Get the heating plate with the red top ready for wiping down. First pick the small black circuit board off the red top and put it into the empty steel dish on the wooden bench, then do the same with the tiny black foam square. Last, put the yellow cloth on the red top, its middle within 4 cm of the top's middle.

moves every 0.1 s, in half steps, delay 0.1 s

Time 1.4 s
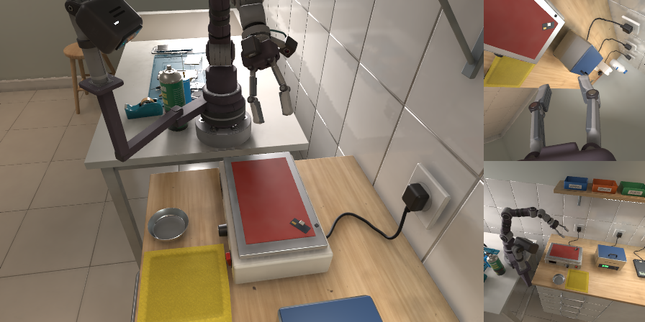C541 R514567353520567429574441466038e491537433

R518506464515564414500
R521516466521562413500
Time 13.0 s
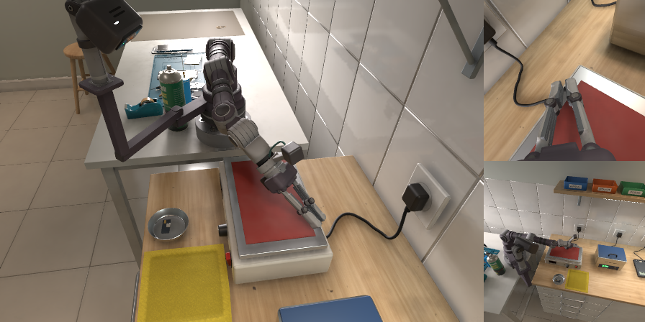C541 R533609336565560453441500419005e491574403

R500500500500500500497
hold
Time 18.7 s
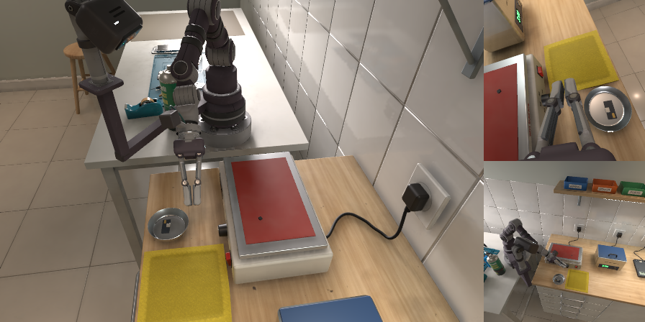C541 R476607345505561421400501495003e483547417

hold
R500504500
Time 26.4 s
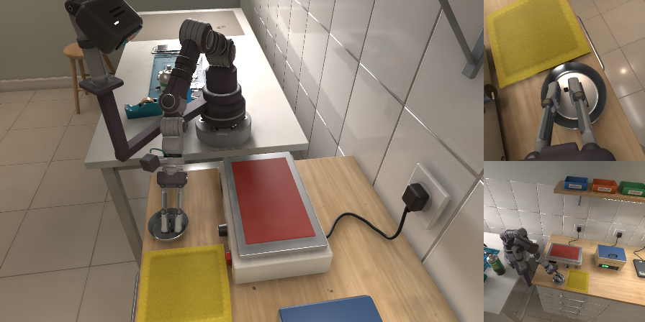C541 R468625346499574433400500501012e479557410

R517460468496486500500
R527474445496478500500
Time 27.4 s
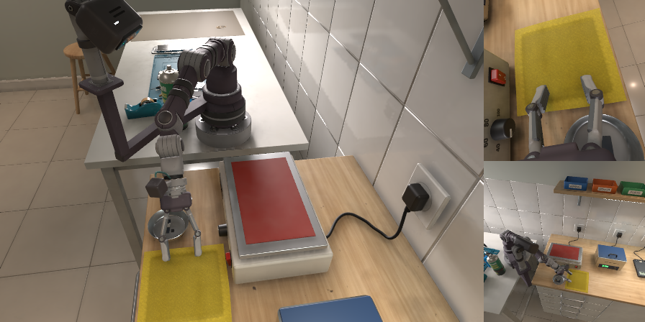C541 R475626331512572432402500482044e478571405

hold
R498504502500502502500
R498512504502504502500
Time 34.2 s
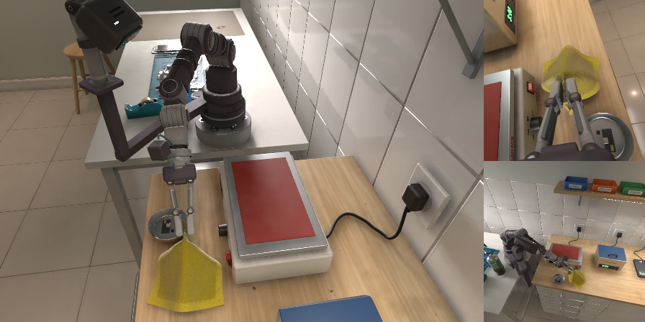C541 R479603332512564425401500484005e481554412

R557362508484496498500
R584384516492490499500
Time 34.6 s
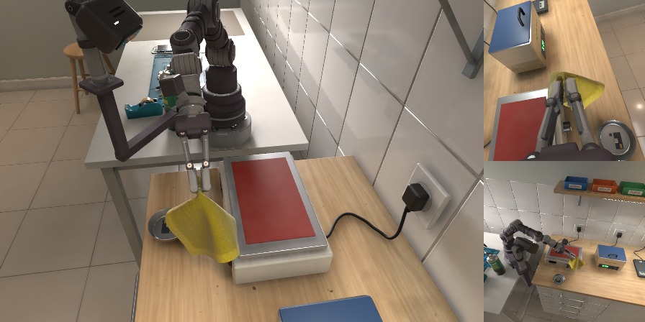C541 R491580334516558420402499480005e486546419

R636468531510470501500e527492507
R624492532512470503500e520502498
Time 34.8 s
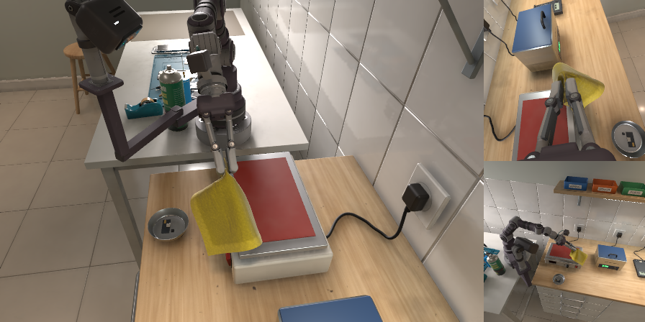C541 R502575336521560423404499473005e489545420

R602512532514472503500
R567536531517480504500
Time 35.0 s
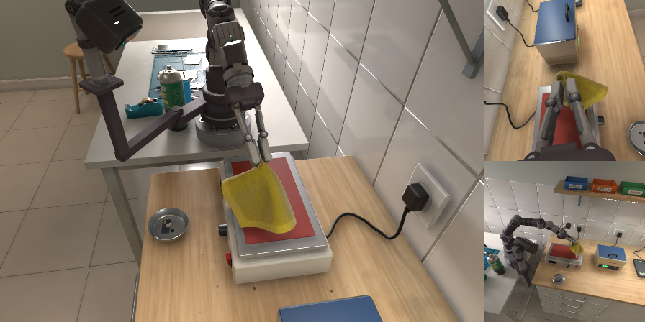C541 R513574339527563427407499465005e490545420

R535558531517486506500
R506576536517494508500
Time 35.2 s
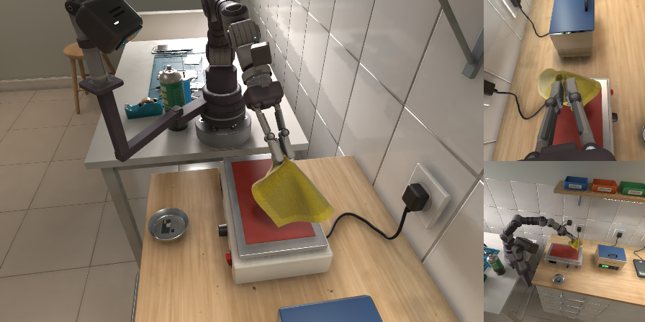C541 R519578342531567432409500459005e491545420

R488588543519496510500
R477594553523498512500
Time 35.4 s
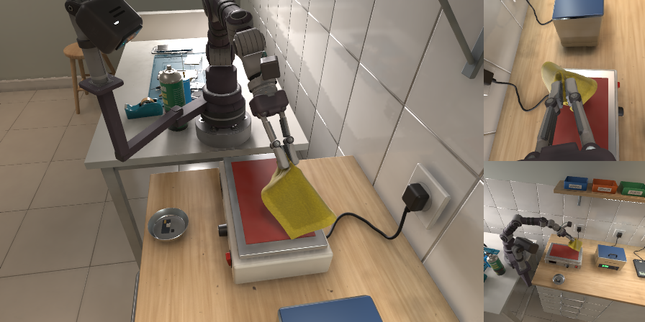C541 R519585345530571436409500457005e490545420

R472592559525500512500
R470582563525500512500
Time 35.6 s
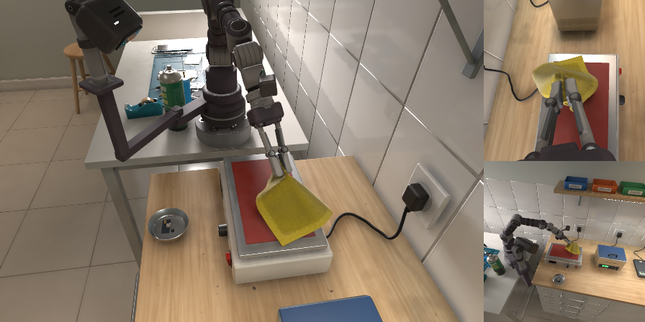C541 R517593349528576441410500457005e490544421

R472568561525500512500
R474552557523500510500
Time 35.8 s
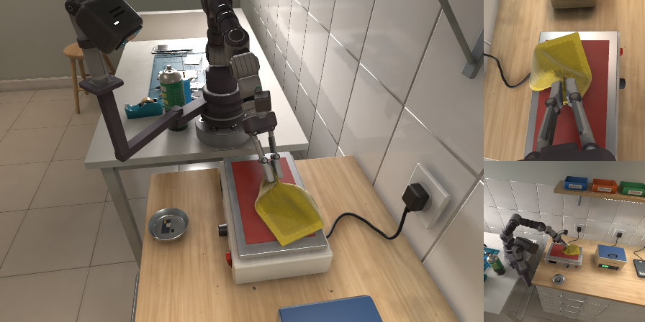C541 R514600355525581447410500457005e489543422

R477540551519500508500
R482528540515500507500
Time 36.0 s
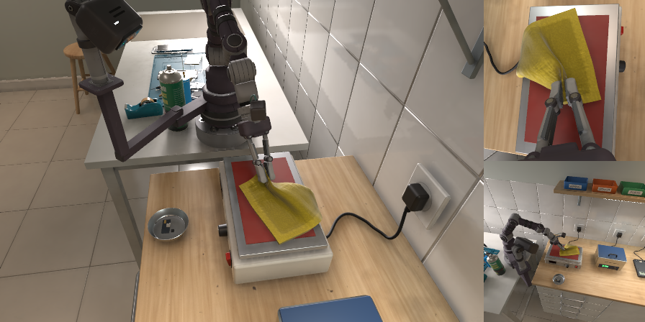C541 R512605360522585453410500457005e489542423

R487520529513500505500
R492512517
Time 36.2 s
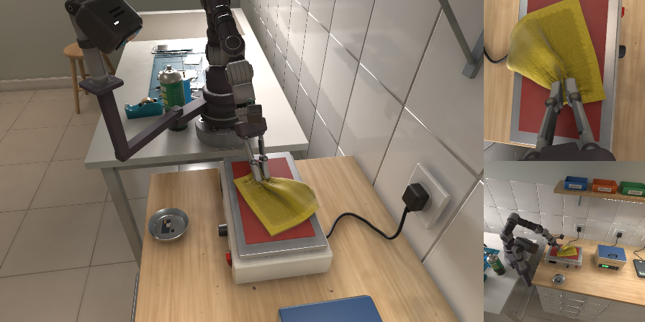C541 R511607363521587456410500457004e489542424

hold
R498506502502500502500
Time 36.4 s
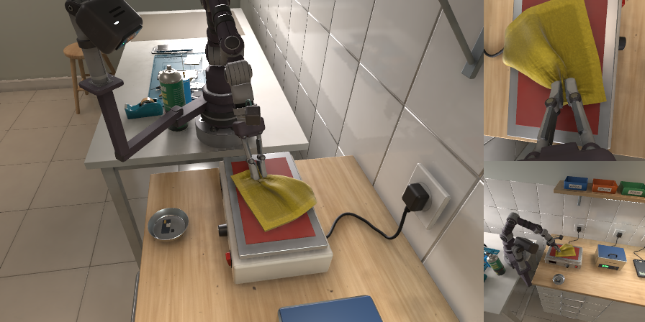C541 R510607364520588458409500457004e489542424

hold
hold
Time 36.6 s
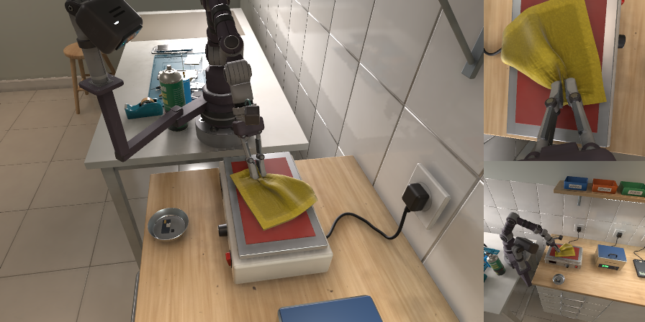C541 R510607365520588458409500458004e489542424

hold
R500508500502498500540
hold
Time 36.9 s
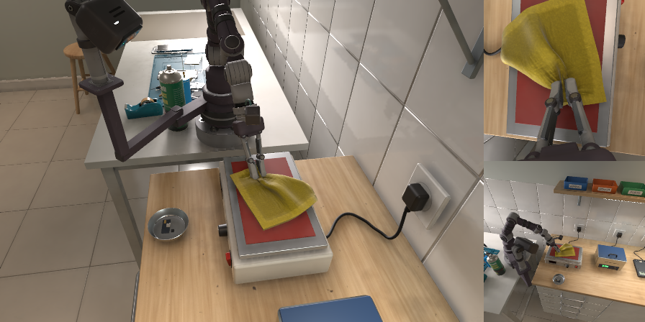C541 R510607365520588458410500457004e489542424

hold
R500508500
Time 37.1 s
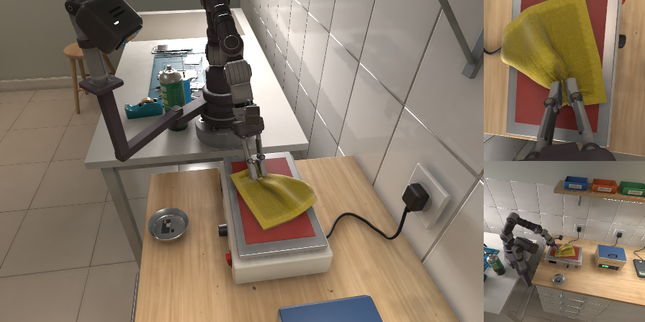C541 R510607365520589458410500457010e489542424

hold
hold
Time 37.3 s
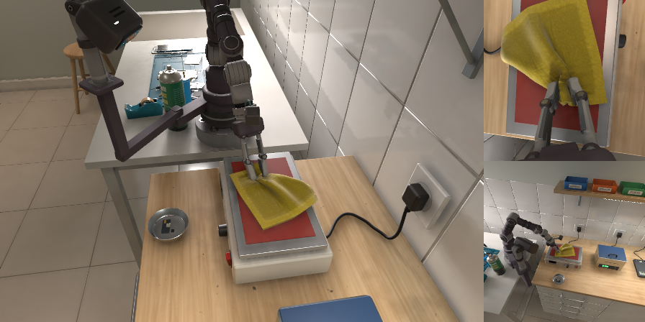C541 R510608365520589458410500457023e488542424

hold
hold
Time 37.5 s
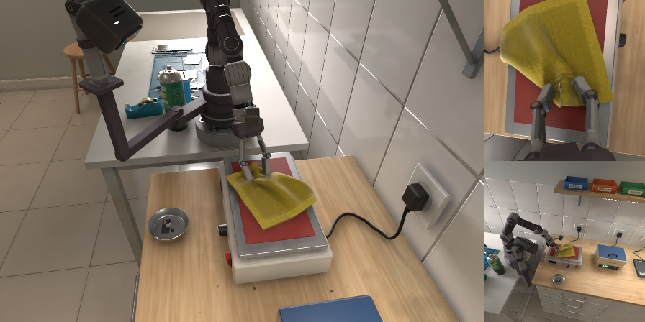C541 R510608365520589459410500457042e488542424

R500498500
R498474504498500500497
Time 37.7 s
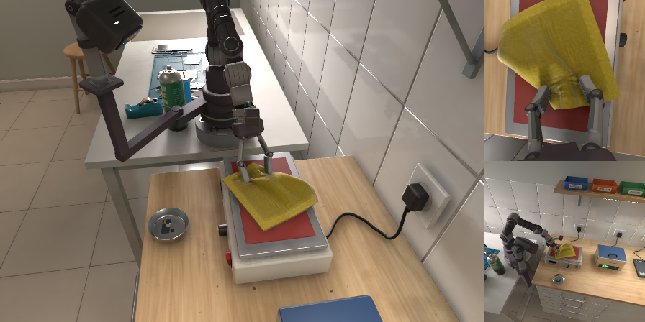C541 R510608365520589459410501457043e488542424

R497448508
R492424521500500500496
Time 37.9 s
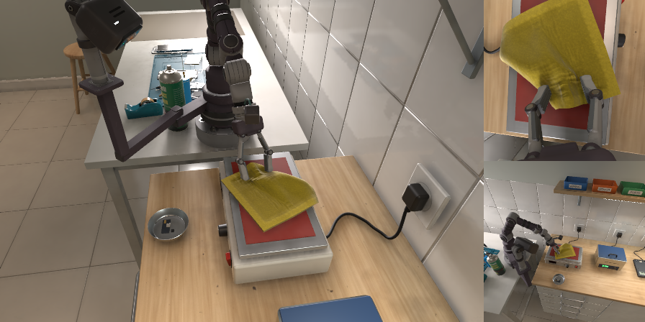C541 R509604366520589458410500457042e488540426

R485416532
R482426536500500500503
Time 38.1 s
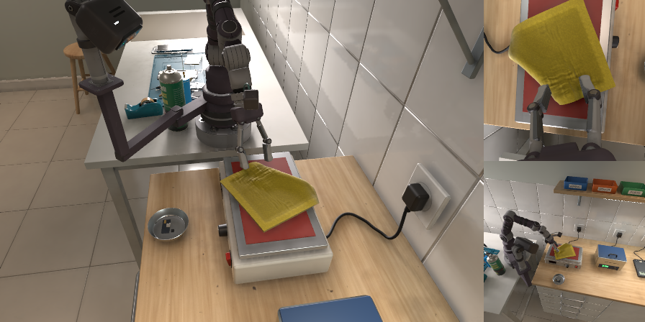C541 R508597368520589458410500457041e488538431

R483444534
R490468523
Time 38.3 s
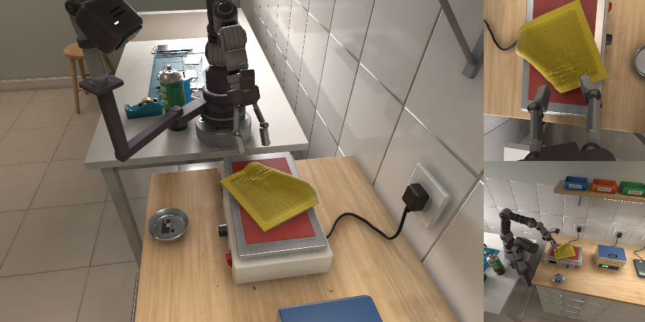C541 R507591371520589458410500457041e488536436

hold
hold
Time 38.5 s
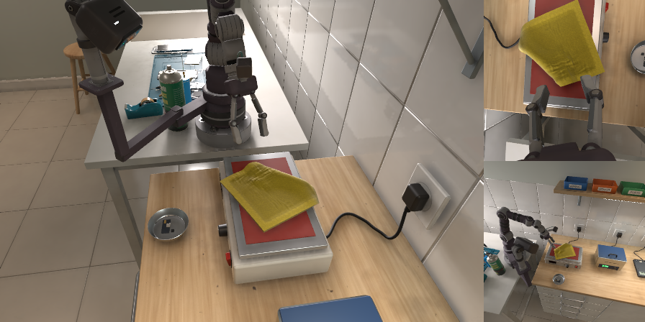C541 R506590373520589458410500457044e488536438

hold
hold
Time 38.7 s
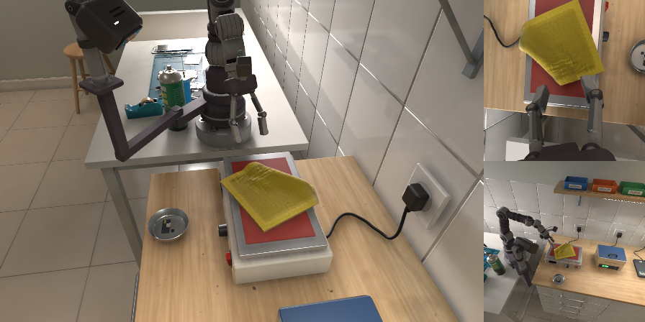C541 R506590373520589458410500457044e488536438

hold
hold
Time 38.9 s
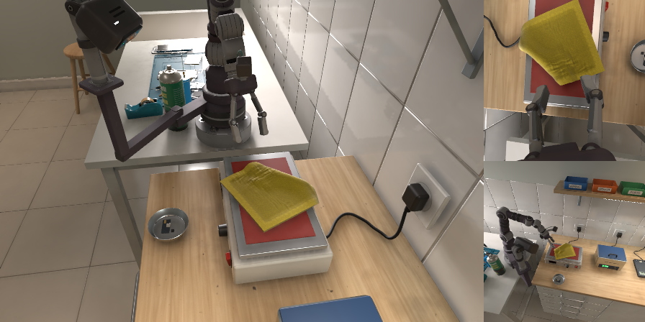C541 R506590373520589458410500457044e488536438

hold
hold
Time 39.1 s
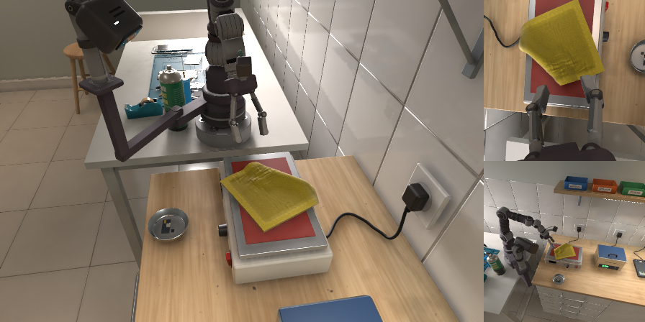C541 R506590373520589458410500457044e488536438

hold
hold
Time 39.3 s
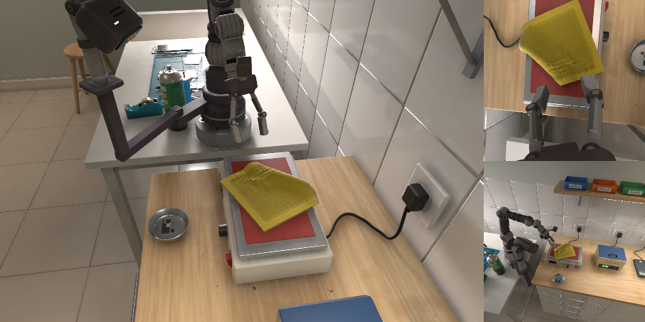C541 R506590373520589458410500457044e488536438

done
